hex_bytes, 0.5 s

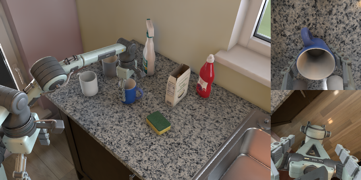R -255 638 380, 0 100 0, -7 0 -100, 116. L -35 856 870, 1 100 0, -50 0 -87, 74. Camera 1781, 0 70 72, 100 0 0

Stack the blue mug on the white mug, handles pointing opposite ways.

8008008008008008000007FF8005AB800800800717
